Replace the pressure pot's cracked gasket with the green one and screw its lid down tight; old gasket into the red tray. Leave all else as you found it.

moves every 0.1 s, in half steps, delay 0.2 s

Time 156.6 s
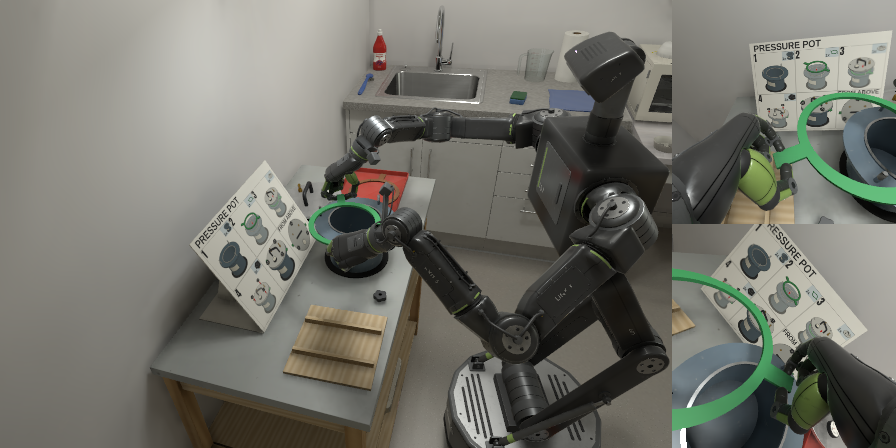C536 R496675524500600497400500495008t518530607i518562608m506545563r490543556l478542551e571648578 L500677463499587550600500502008t517470607i518438608m506455563r490457556l478458551e577676397

R549502570478524500500 L496502570500526502500
R550502567476524503500 L494504573500524500500
R547504564478524502500e567510562 L494504571500522500500
R536514548480518502500e558506547 L496512554500518500500
R524520530484512503500 L499520535500512502500
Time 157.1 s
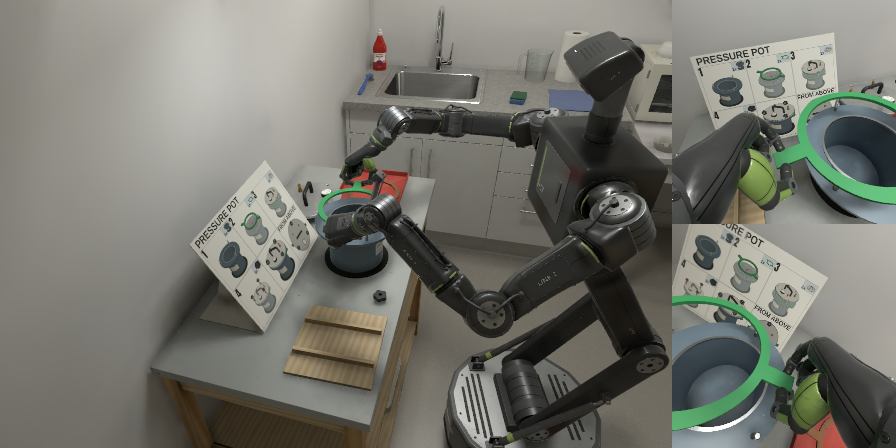C536 R509676543495597475402500519008t518530607i518562608m506545563r490543556l478542551e588655598 L498678484511587549598500478008t517470607i518438608m506455563r490457556l478458551e569673410

R513514512492506502500 L501516514
hold
L501496494502500500500
L501496496
hold
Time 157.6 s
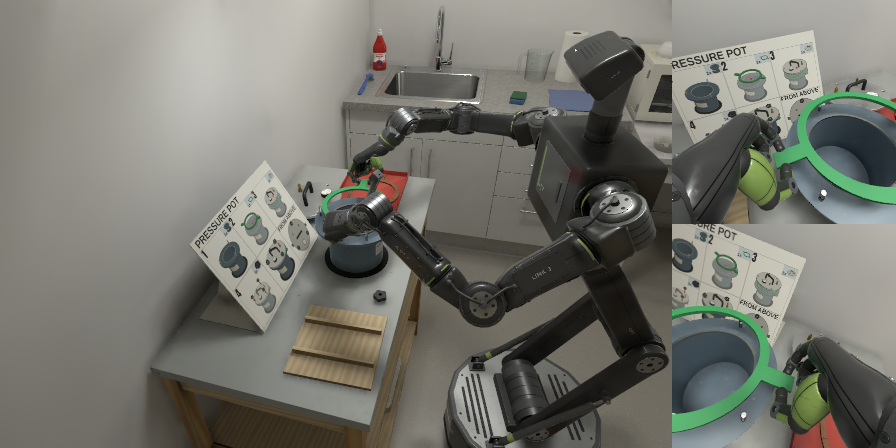C536 R513680549492594467404501527008t518530607i518562608m506545563r490543556l478542551e598656606 L498682491514587548596500471008t517470607i518438608m506455563r490457556l478458551e568673416

R504502501 L504500499
R505518503 L504518501
R505536503 L504536499
R502540500 L502540500
R502534500 L502536498
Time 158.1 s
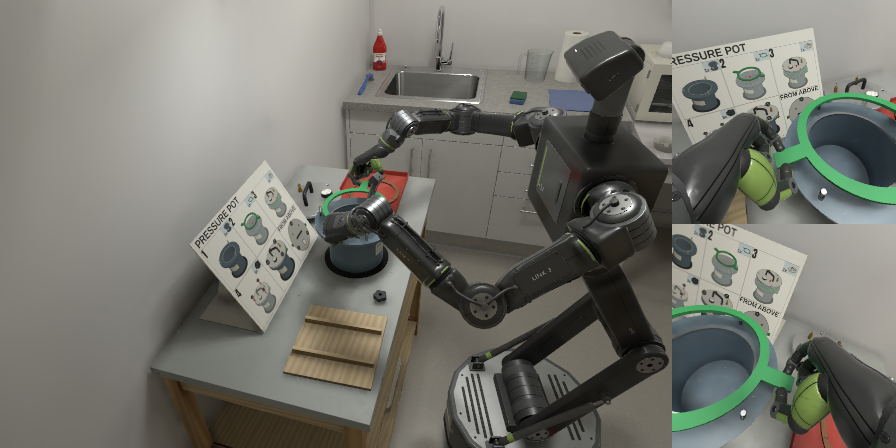C536 R513683549492594467404501527008t518530607i518562608m506545563r490543556l478542551e599657606 L498685491515587548596500471008t517470607i518438608m506455563r490457556l478458551e568674416

R502526500 L502528498
R504520497 L501520496
R504514497 L501514496
R502510498 L503510495
R501504496 L501506494
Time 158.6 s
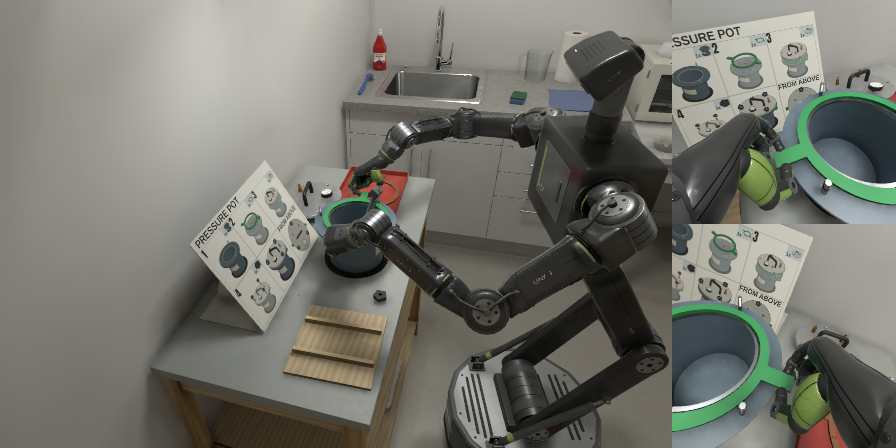C536 R513691549492594467404501527008t518530607i518562608m506545563r490543556l478542551e601660606 L498693491514586548596500471008t517470607i518439608m506455563r490457556l478458551e571679416

R500500492 L502504489
R505500493 L507504493
R510498500 L510502498
R509498506 L509502502
R508498509 L507502507
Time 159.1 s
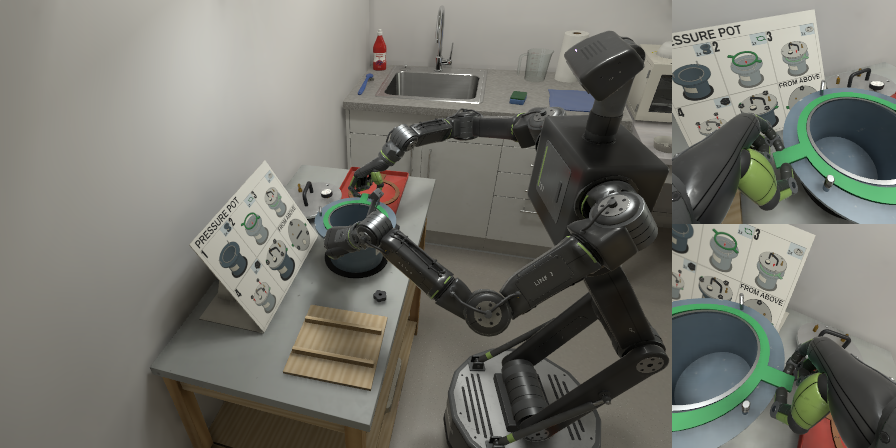C536 R513692549491594467404501527008t518531607i518562608m506545563r490543556l478542551e600661606 L498694491514586548596501471007t518469606i518438607m506455563r490457556l478458551e571679416

R502498510 L502502508
R495500507 L497502507
R492500502 L494502501
R493500497 L493502497
R500498498 L500502498
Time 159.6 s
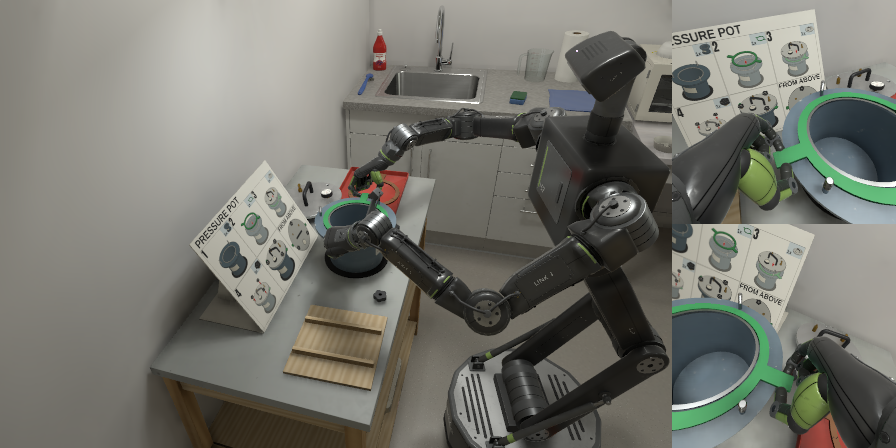C536 R513692550492594467404501527008t518530607i519562608m506545563r490543556l478542551e601661606 L498694491514586548596500471007t518469606i518438607m506455563r490457556l478458551e571679417

R508498498 L508502498
hold
hold
hold
L504496499500500500500
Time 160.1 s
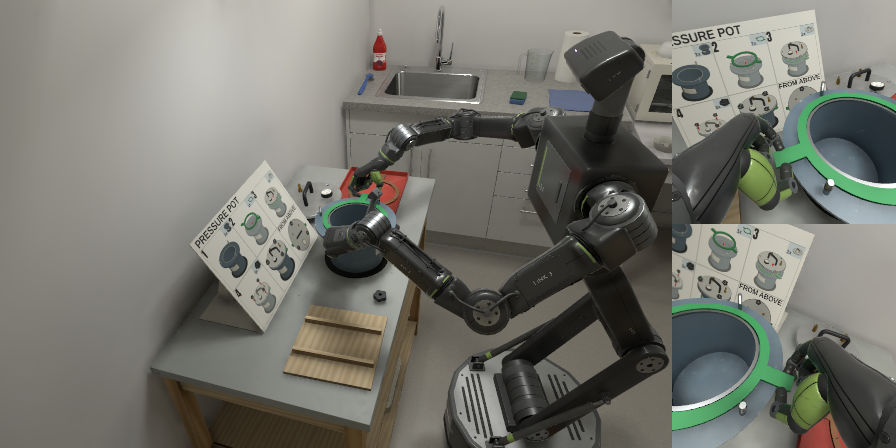C536 R513692549492594467404501527008t518530607i519562608m506545563r490543556l478542551e601661606 L498694491514586548596501471007t518469606i518438607m506455563r490457556l478458551e571679416

hold
L502498500
hold
Rt500505498i501494497 Lt499496498i501507497
Rt500501500i500499500 Lt500499500i500501500
Rt500498500i500502500 Lt500502500i500498500
Rt500496501i500503500 Lt500504501i500497500
Rt499492499i499508499m500500502r500499501l500499501 Lt499508499i499492499m500500502r500501501l500501501
Rt497488499i498513499m500499506r500499502 Lt498512499i499488499m500501506r500501502
Rt498492500i498509500r500498506l501498505 Lt498513500i499491500r500502506l500501504
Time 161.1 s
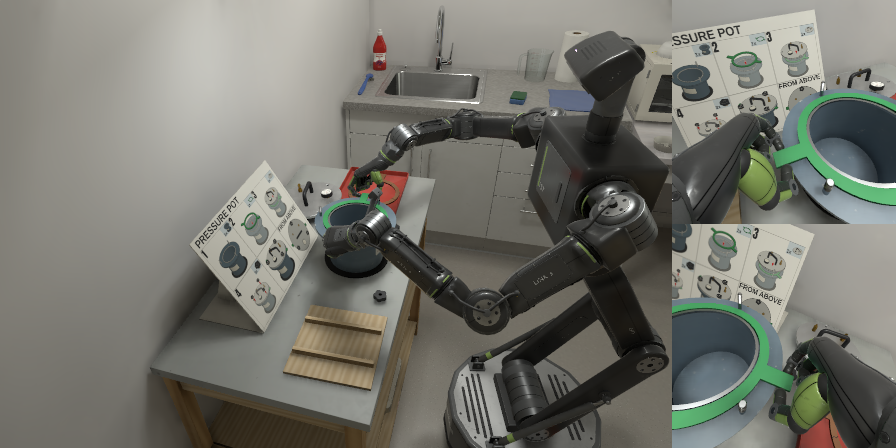C536 R513693550492594467404501527012t519528607i518565608m506545563r490543556l478542551e601661606 L498694491514586548596500471012t517472607i518435608m506455563r490457556l478458551e571679416

Rt499497500m500500506r500499504l501499504 Lt499505500m500500506r500501504l501501504
Rm500500506r500497505l501499506 Lt500500501m500500506r500503504l501501506
Rr500498503 Lt501498500m500500505r500501505
Rm500500503r500499503l500499504 Lt501498500l500500503
Rr500500502l500500502 Li500501500l500500502
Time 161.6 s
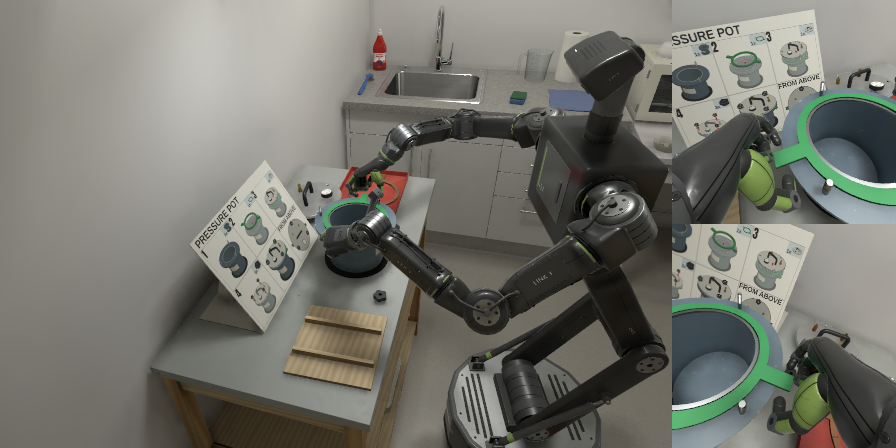C536 R513693550492594467404501527025t516519607i516575608m506544572r490540562l479540557e601661606 L498694491514586548596500471026t516482607i517425608m506456572r490460562l479461556e571679416

Rm500500501l500500501 Lm500500501r500500502
Rr500501501 Lr500500501
Rr500501501
Rr500501501
hold
L501498496
R501498496
L501496496
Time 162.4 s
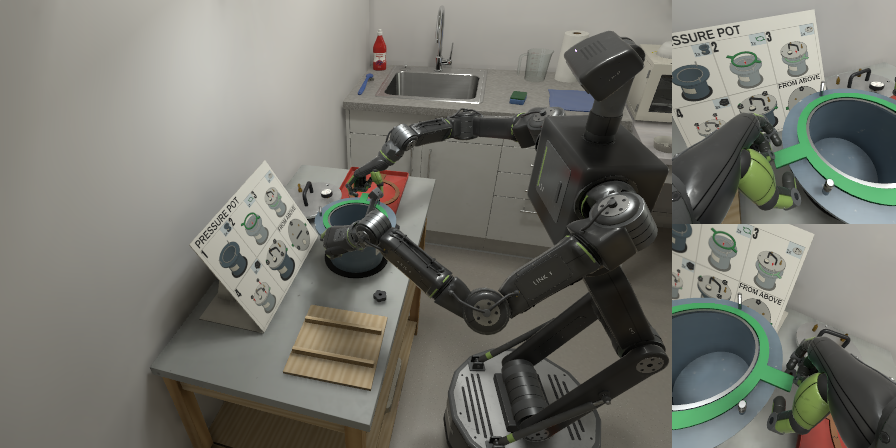C536 R513693550492594467404501527025t517519607i516575608m506544574r490540566l478539559e601661606 L498694491514586548596500471024t517480606i517426608m506456574r490460566l478461559e571679416

hold
hold
R504470497 L504498497
R502444498
R502432500500500500500
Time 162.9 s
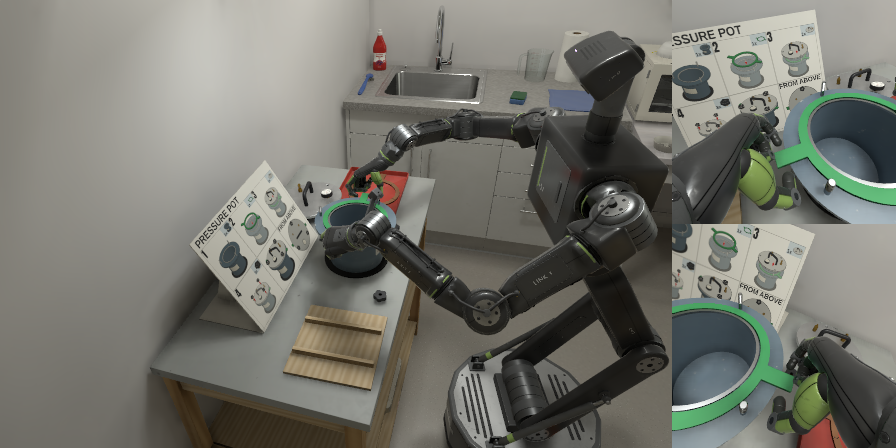C536 R513692549492594467404501527025t517519607i516575608m506544574r490540566l478539559e601661606 L497694491514586548596500471024t517480606i517426608m506456574r490460566l478461559e571679416

R502438498
R502460498
hold
hold
hold
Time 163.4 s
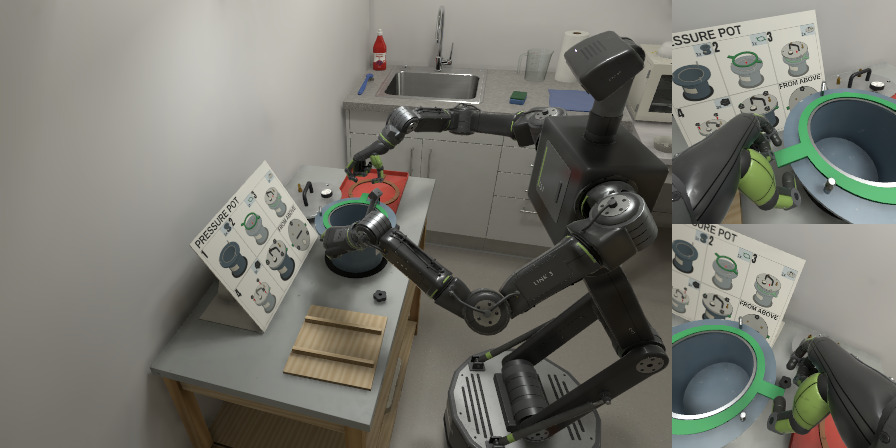C536 R513679549492594467404501527025t517519607i516575608m506544574r490540566l478539559e598657606 L497694491514586548596500471024t517480606i517426608m506456574r490460566l478461559e571679416

Rt500500501i500501502m500500501
Rt501495508i500507510m499501512
Rt503485515i502519516m498513534
Rt500475515i504526513m499544547
Rt499474509i506521506m501558538
Rt499483503i506511501m502548518
Rt498493500i504504500m501527502
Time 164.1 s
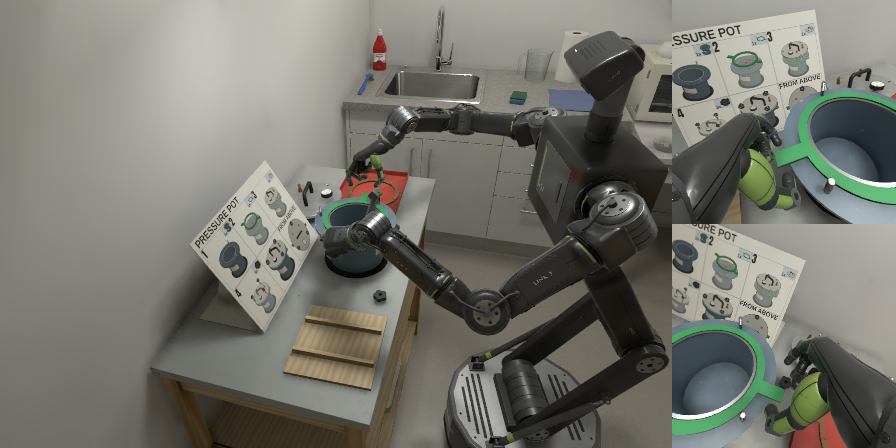C536 R513679549492594467404501527054t519505621i518594624m505556608r490540566l478539559e598657606 L497694491514586548596500471024t517480606i517426608m506456574r490460566l478461559e571679416

Rt498497499
R504496497m500504499
hold
R495500505502500502500t500514502i500488501m500488500 L504484497
R482506520505500505500t500516502 L505458493498500500500
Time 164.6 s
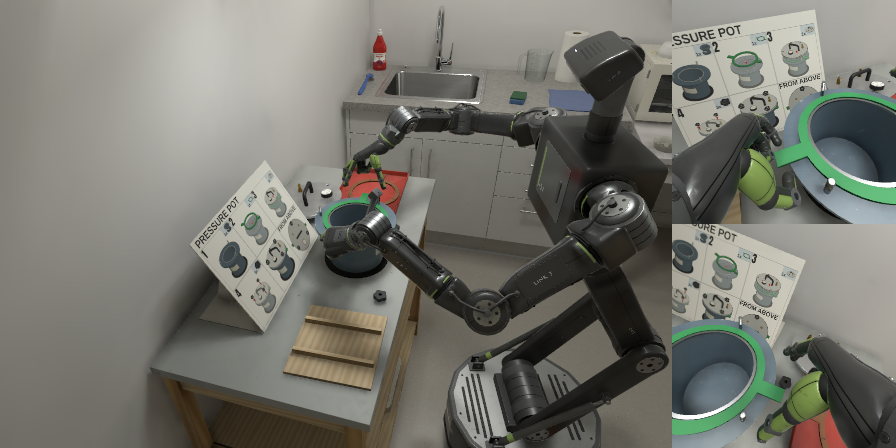C536 R513679549492594467404501527096t515487623i524606624m506606625r490540566l478539559e598657606 L497694491514586548596500471024t517480606i517426608m506456574r490460566l478461559e571679416

R468510533510498510500i500487500m500488500 L504446469495496505500
R460514543515498511500i500489500m500488500 L505456432490488510500
R456516546515500513500t500507500i500488500m500488500 L505472403486484513500
R454518546515500515500i500488500m500488500 L505478393485484515500
R455518548515498515500t500500498i500491500m500489500 L505480393485484517500
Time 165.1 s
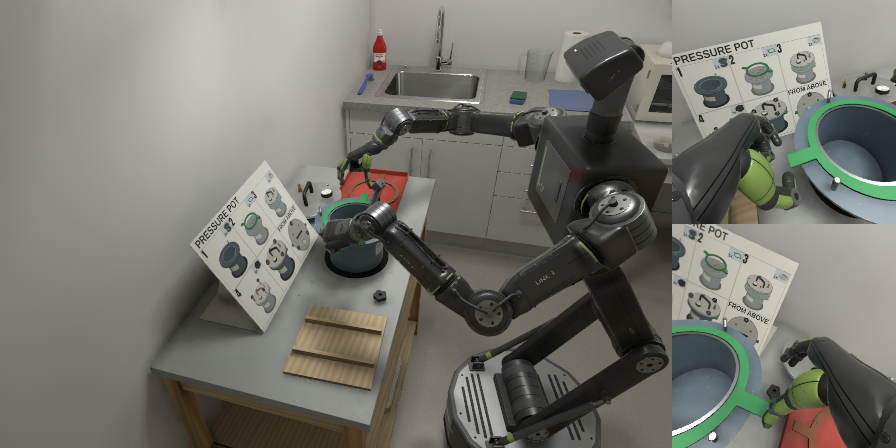C536 R506681557487595473404494526073t515503626i524590625m506592625r490540566l478539559e598657606 L498685483509589545597503475024t517480606i517426608m506456574r490460566l478461559e571676411

R453518548515498513500t500506499m500495500 L505480395483484518500
R453518550515500513500t500505500i500499500m500499500 L504482395483482516500
R453518548515500515500t500513499i500494499m500495499r500500499e488502490 L503482393485482515500
R455518548515500515500t500503500i500499500m500498500r500500501 L505482393485484515500
R455516548515500515500t500501500i500499500m500499500 L504480395483484516500
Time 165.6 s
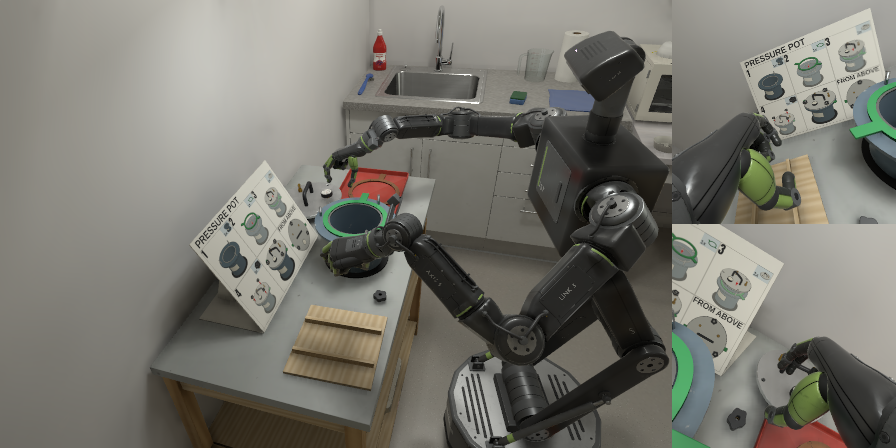C536 R492687571475596486405478522051t515511625i524577626m506578625r490540566l478539559e597659604 L497680454488594531598516490024t517480606i517426608m506456574r490460566l478461559e579675393

R455518550515500513500t499500500i500502500r500500501 L504482397483484516500
R453518550515498513500t500501500i500501500 L504482395485482517500
R453518548515498515500t500502500 L504484395485482517500e545482452
R454520546515500515500 L504482395483482516500
R462522534512500510500 L503484404485484515500
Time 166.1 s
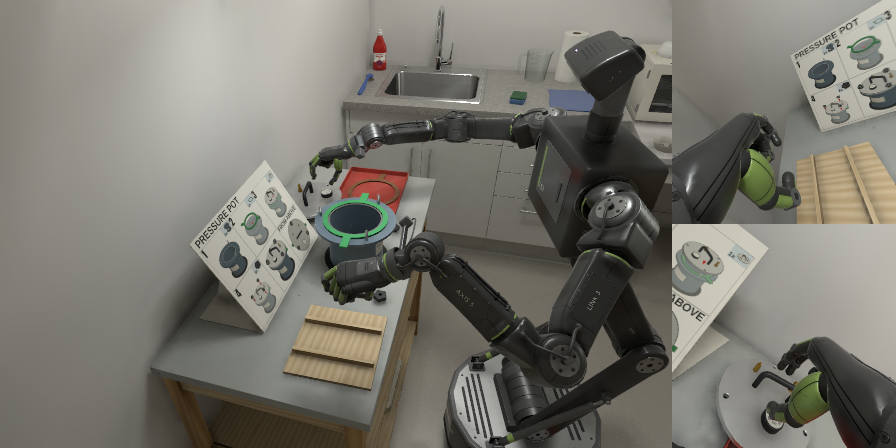C536 R478692585463593499408464517045t515516624i524576625m506577625r490540566l478539559e593661600 L497676424469594513595531502024t517480606i517426608m506456574r490460566l478461559e591672378

R473528520505500505500 L502486418486486513500
R483524507501500504500 L503490442489490508500
R495512503 L503494475
hold
L502498502500500502500
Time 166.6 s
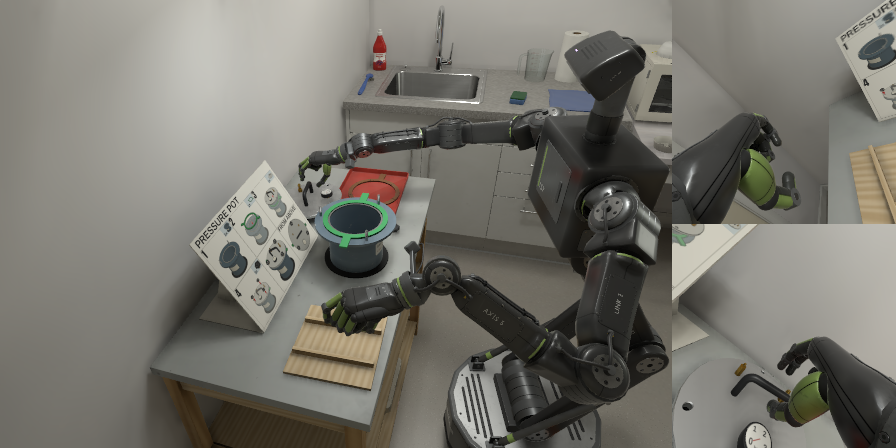C536 R468700593456589506412455513044t515517624i524576625m506577625r490540566l478539559e587663594 L497672399457590495590543510024t517480606i517426608m506456574r490460566l478461559e602667368

hold
hold
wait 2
L502498502
L503498504
hold
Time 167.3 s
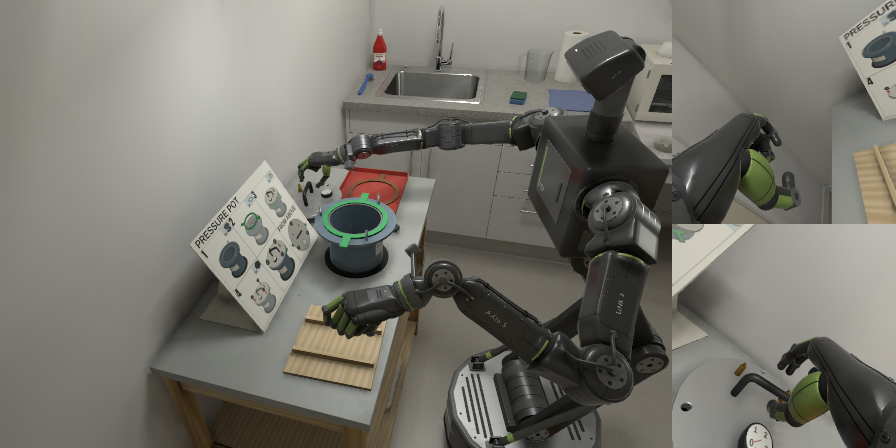C536 R468700594456589506412455514044t515517624i524576625m506577625r490540566l478539559e587663594 L497672399456590495589544510024t517480606i517426608m506456574r490460566l478461559e602668368

hold
hold
R493516504t500505500i500495500m500495500
R485534505
R482540504t500505500i500495500m500495500
R484534503t500504500i500495500m500495500
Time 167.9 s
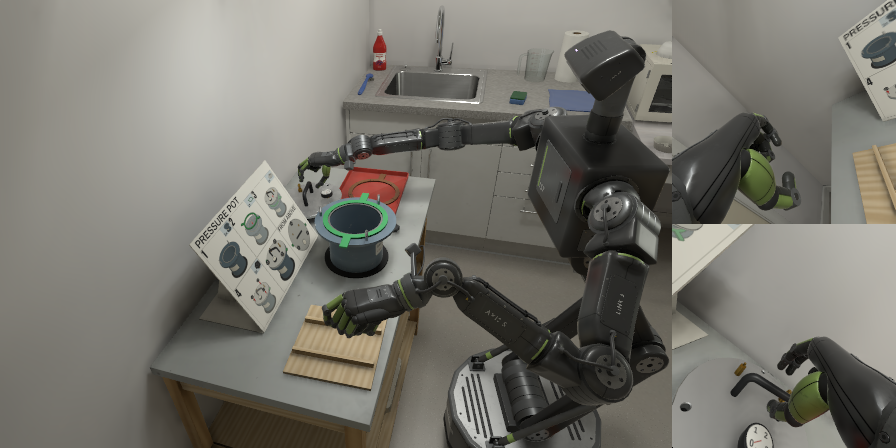C536 R467701594456589506412455514042t515518624i524575625m506576625r490540566l478539559e586664592 L497672399456590495589544510024t517480606i517426608m506456574r490460566l478461559e602668368

R490520502t500504500i500495500m500495500
R496508501t500504500i500495500m500495500
Rt500505500i500495500m500495500
Rt500505500i500495500m500495500
Rt500505500i500495500m500495500
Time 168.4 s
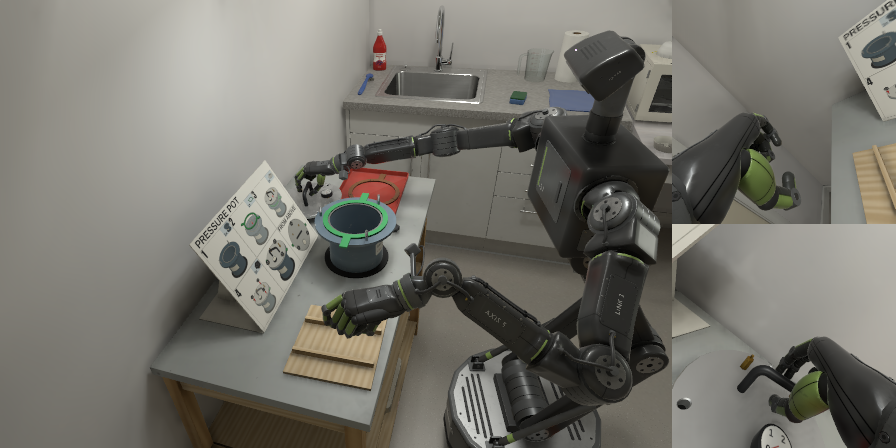C536 R462709595456589506412455514027t515525625i524567625m506567625r490540566l478539559e581665585 L497672399456590495589544510024t517480606i517426608m506456574r490460566l478461559e602668368

Rt500505500i500495500m500495500
Rt500505500i500495500m500495500
Rt500505500i500495500m500495500
Rt500505500i500495500m500495500
Rt500505500i500495500m500495500
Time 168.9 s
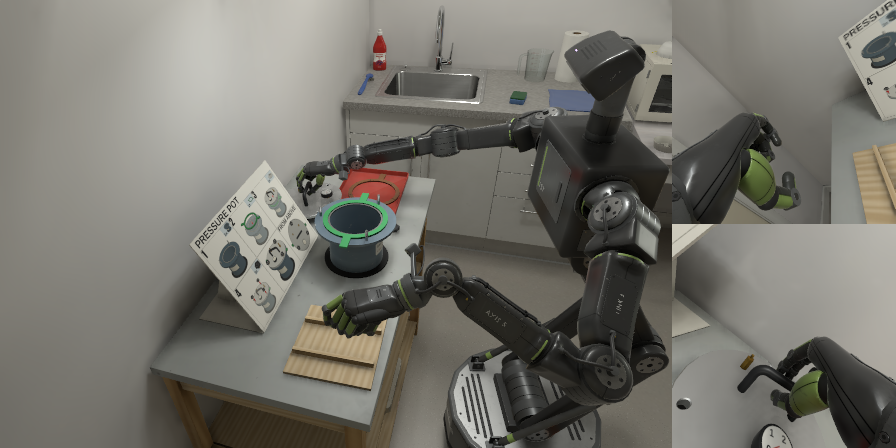C536 R462710595456589506412455514012t515532625i524559625m506560625r490540566l478539559e580665585 L497672399456590495589544510024t517480606i517426608m506456574r490460566l478461559e602668368

Rt499505500i500494500m500495500
Rt499505500m500495500
Ri500498500m500499500
Rt502520492i497489495m500492495r500500498l501500499
Rt506537478i494479489m499485489r500500497l501500497
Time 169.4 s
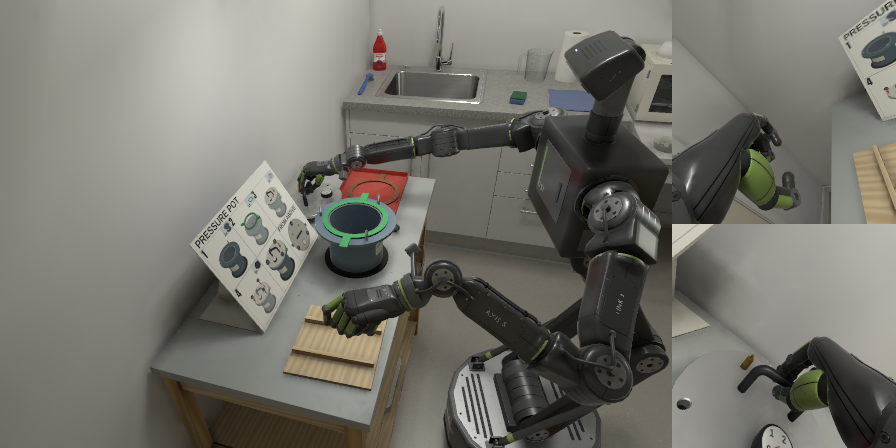C536 R462709595456589506412455514000t515538625i524554627m506552626r490540566l478539559e580665585 L497672399456590495589544510024t517480606i517426608m506456574r490460566l478461559e602668368

Rt509548465i492473484m498479484
Rt508544468m498482487r500500497
Rt507541471r500500497l500500498
R504480499500500502500t506538473i492474485m499489493l500500498
R506460499r500500497l500501498
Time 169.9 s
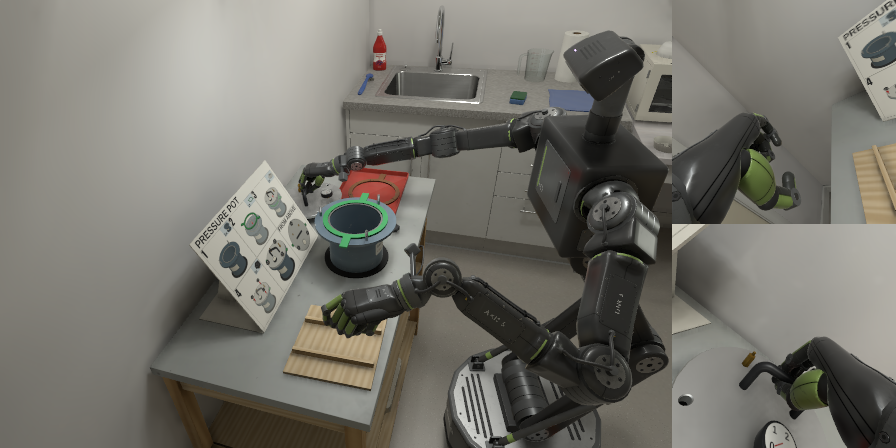C536 R462711595456590506411456514000t516547621i524552625m505543619r490540563l479539557e580665585 L496673399457590495589544510024t517480606i517426608m506456574r490460566l478461559e602668368

R505436497r500500497l500501498
R503410495500500502500m499488492l500501498
R507390495500502502500r500501497l500501498
R511378492l500501498e505458525
R518382486500502502500e505458525
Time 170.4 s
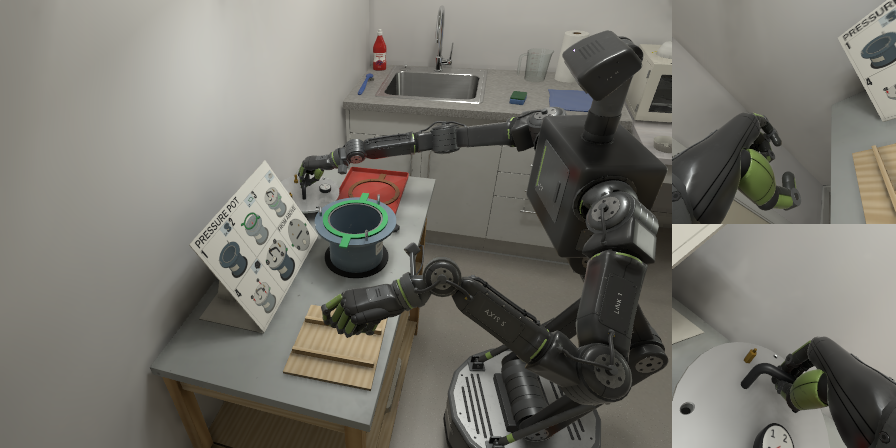C536 R462702595456589507412455514000t516546622i524551625m505543620r490540559l479541553e582662588 L497672400457590495589544510024t517480606i517426608m506456574r490460566l478461559e602668368

R539400470501502504500r499501499l500501499e521476535
R560418451501502504500e535490540
R576442440500502502500i492474485r499501499e538498537
R585454434500502502500r500502499e537498533
R588462431500502502500e536504527
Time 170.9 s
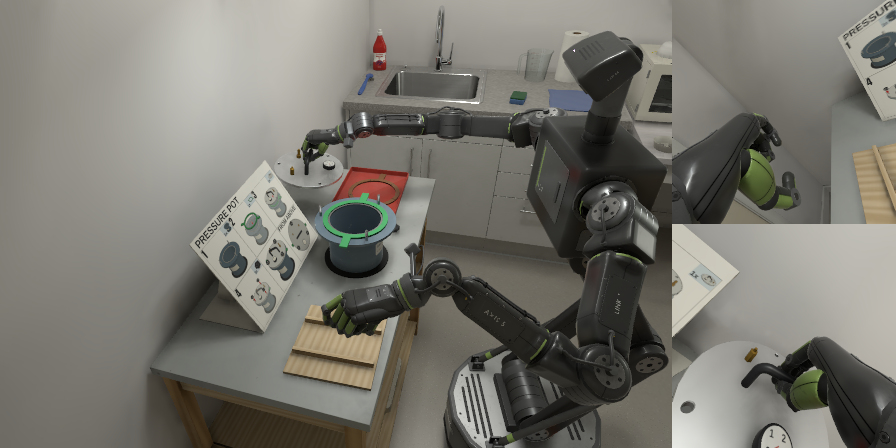C536 R471675588453588509414452516000t516546622i524551625m505543620r490541556l478542551e591656601 L497672399457590495589544510024t517480606i517426608m506456574r490460566l478461559e602668368

R586464430500502502500e526500519
R584464430500502502500e519496515 L502498498
R584462432500502502500e512496510
R584462432500502502500e505496505
R586462432500502502500t506538474e498496500
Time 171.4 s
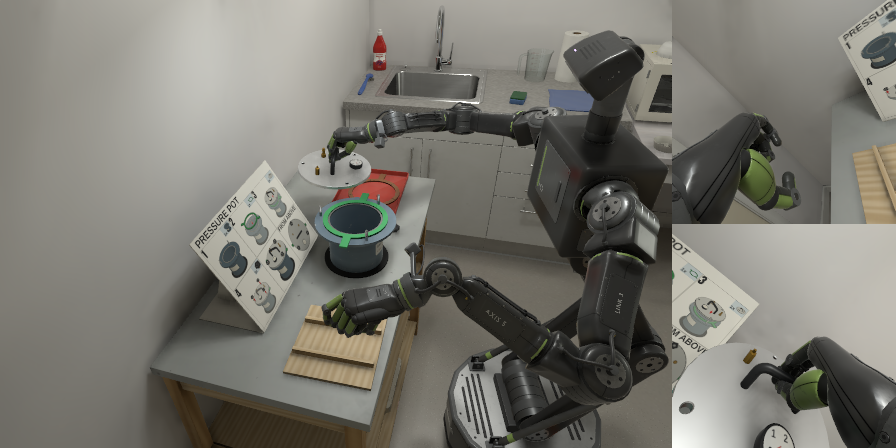C536 R494667570450586510416449518000t516546622i524551625m505543620r490543556l478542551e599656607 L496672399456590495589544510024t517480606i517426608m506456574r490460566l478461559e602668368

R586462432500504502500e489496494
R586464432e479494488
R584462432502502502500e469496480
R581468435502502502500e462500473
R562496451500502502500i492474484e473510477
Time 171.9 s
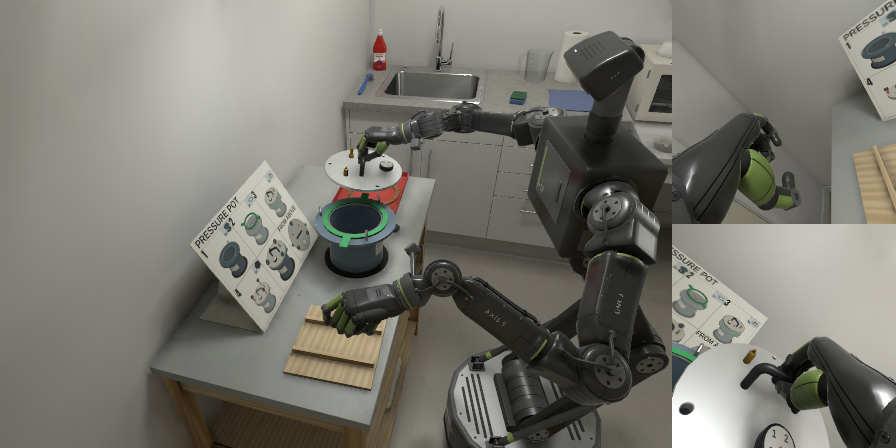C536 R515660554449585511417447520000t516546622i524551625m505543620r490543556l478542551e598655607 L497672399456590495589544510024t517480606i517426608m506456574r490460566l478461559e602668368

R535524473e489518486
R516522489502502500500e495514493
Re495506495
hold
hold
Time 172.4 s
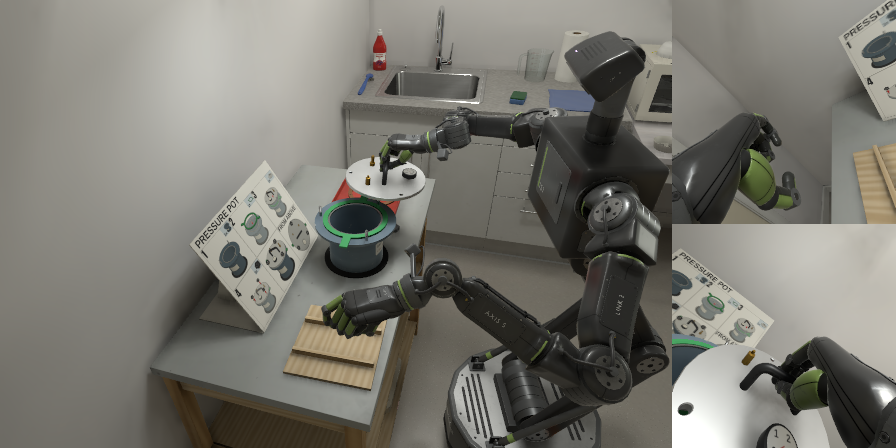C536 R528662543447584513419445520000t516546622i524550625m505543620r490543556l478542551e594658603 L497672399457590495589544510024t517480606i517426608m506456574r490460566l478461559e602668368

R480496473498502500500
R454498446498504500500t505538474e440510445
R436502427498504500500m499488491e428508425
R429500422498506500500e431504418
R432502424498506500500i492474484e440504414
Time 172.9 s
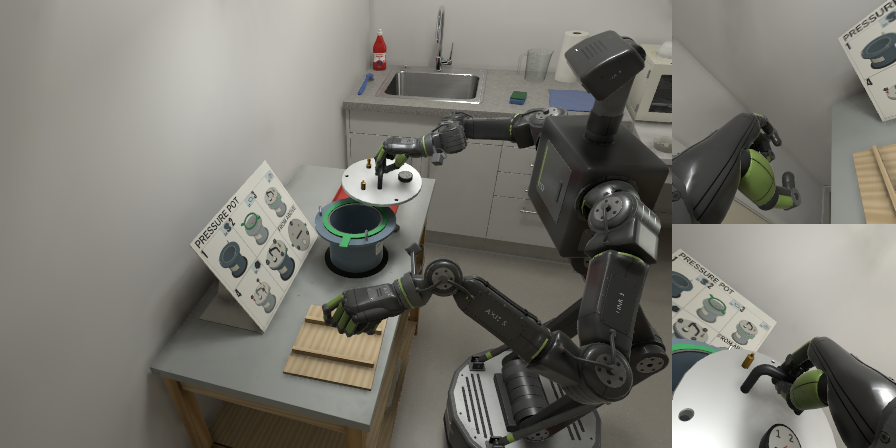C536 R522663538447584513419445522000t516546622i524550624m505542620r490543556l478542551e588660596 L497672399456590495589544510024t517480606i517426608m506456574r490460566l478461559e602668368

R441502430498506502500e452504422
R467514456t505537475e474506452
R491522484e495512483
R502512502e504512499
R505498505e502504502
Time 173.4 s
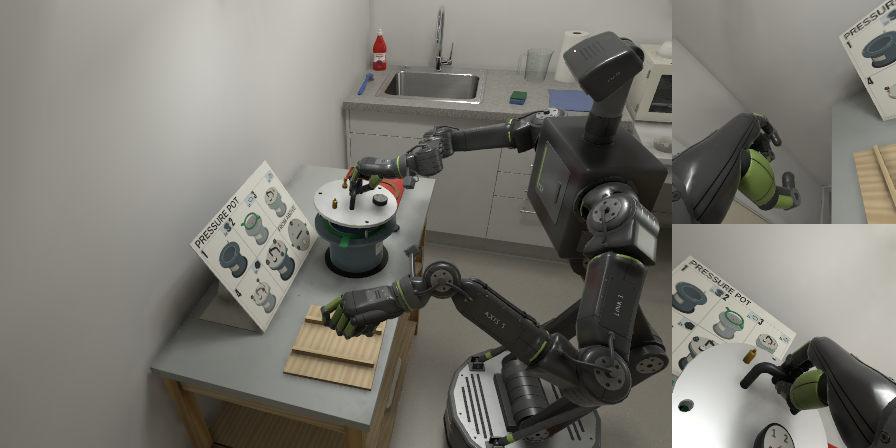C536 R504668519448584515420446527000t516546622i524550624m505542619r490543556l478542551e574663576 L496673399457590495589544510024t517480606i517426608m506456574r490460566l478461559e602668368

Re498496500
hold
hold
R506490501
R507492503
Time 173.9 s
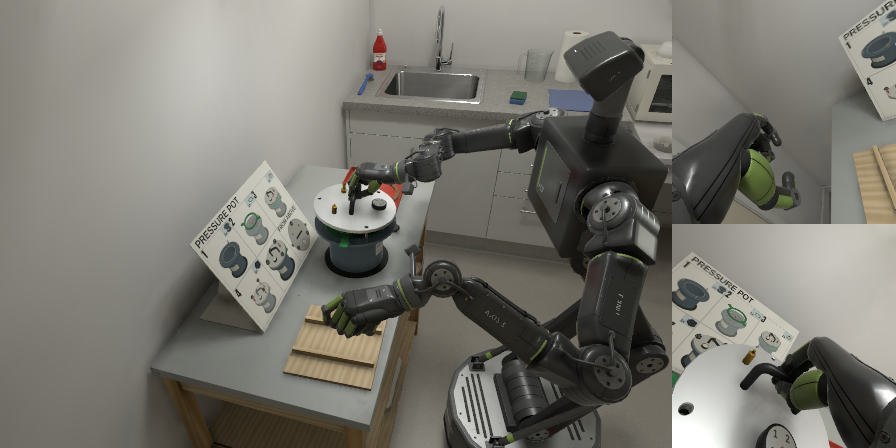C536 R504670519447584515421445527000t516546622i524550624m505542619r490543556l478542551e575663576 L496672399457590495589544510024t517480606i517426608m506456574r490460566l478461559e602668368

R507494503
R507498503
R506500501
R506500501
R504500501t505537476
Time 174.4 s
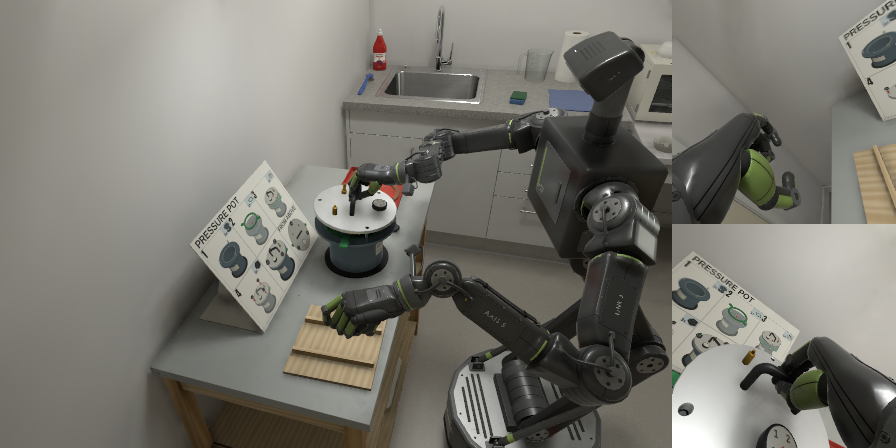C536 R505671519447584515421445527000t516546622i524550624m505542619r490543556l478542551e575664576 L496672399456590495589544510024t517480606i517426608m506456574r490460566l478461559e602668368

R504502501i492473484
R505502503
R507502503
R506502501
Ri492473483
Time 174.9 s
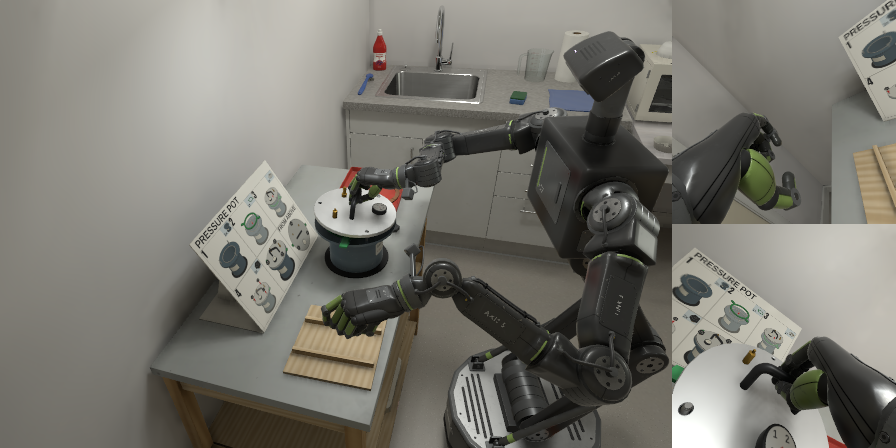C536 R505674519447584515421445527000t516546622i524550625m505542619r490543556l478542551e576665576 L496672399456590495589544510024t517480606i517426608m506456574r490460566l478461559e602668368

hold
hold
hold
hold
R507488503
hold
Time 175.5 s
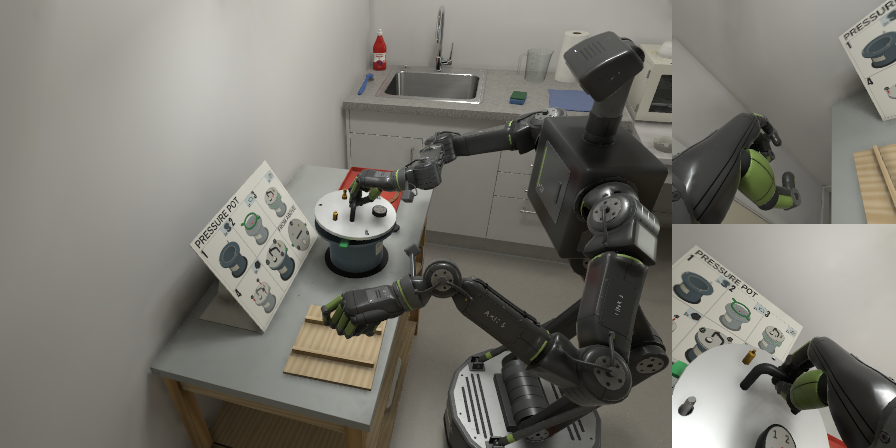C536 R505676519447584515421445527000t516546622i524550625m505542619r490543556l478542551e576666577 L496672399456590495589544510024t517480606i517426608m506456574r490460566l478461559e602668368

Rt504537476
hold
hold
R504500501500498500500
R504508501
R506514501
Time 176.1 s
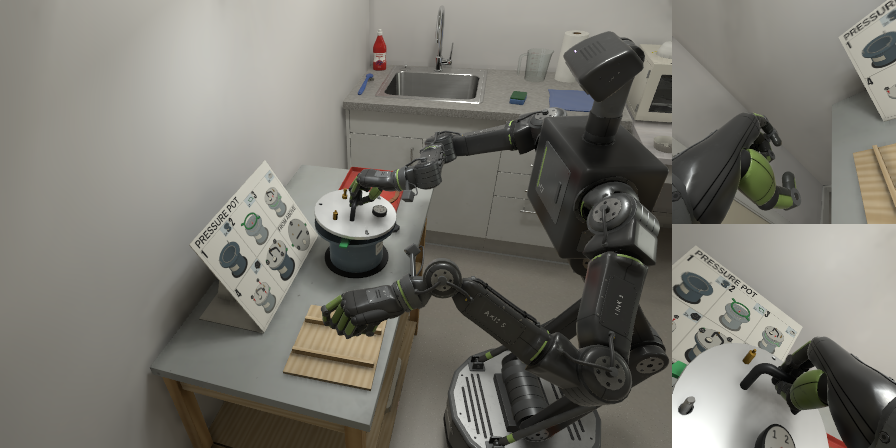C536 R505675519447584515421445527000t516546622i524550625m505542619r490543556l478542551e576666577 L496672399456590495589544510024t517480606i517426608m506456574r490460566l478461559e602668368

R508516500e504508501
R510512500t504536477m499488491e502504502
R512506500i491472482e502504502
Rt503535477e500502500
hold
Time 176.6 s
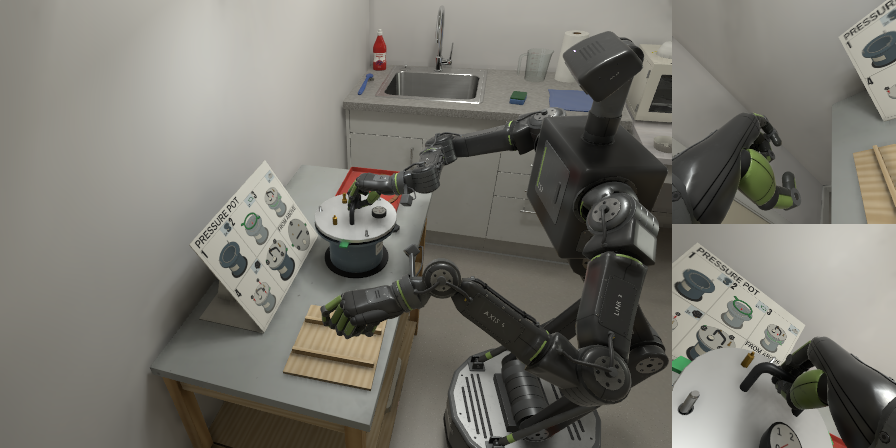C536 R504679520447583515421445526000t516547622i524551625m505543619r490543556l478542551e577668577 L496673399457590495589544510024t517480606i517426608m506456574r490460566l478461559e602668368

hold
R506490501500500500500t503534478
hold
hold
hold
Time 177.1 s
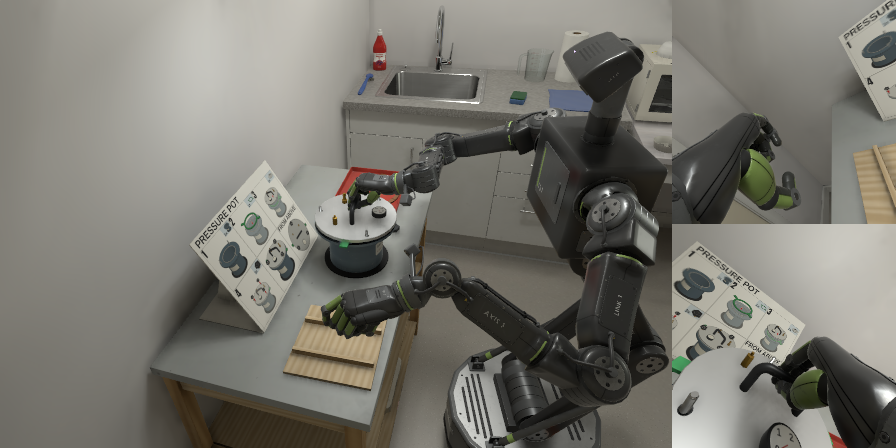C536 R504678520447584515421445527000t516547622i524550624m505542619r490543556l478542551e577667577 L496672399456590495589544510024t517480606i517426608m506456574r490460566l478461559e602668368

hold
R504490501
hold
Rt503534478i491473483
Rt502533478i492474484m498489492
R504498501t501525484i494480489m498492494
Rt499508495i499494498m500497498
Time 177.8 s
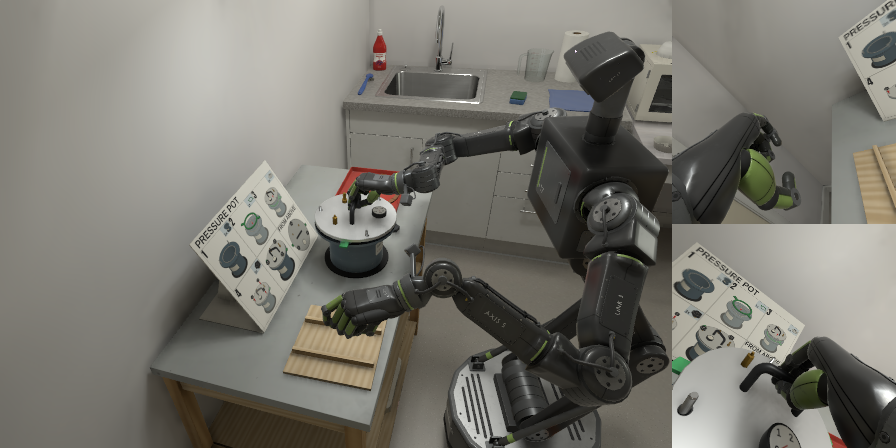C536 R504678520447583515421445527000t516547622i524550624m505542619r490543556l478542551e577667577 L497672399456590495589544510024t517480606i517426608m506456574r490460566l478461559e602668368

Rt498496499i502503501m499502501
Rt498494499i502506501m499505501
Rt498493500i502507501m498507502
Rt498479502i501518501m499524505r500498504l501498503
Rt497478502i501518500m500530504l500499503
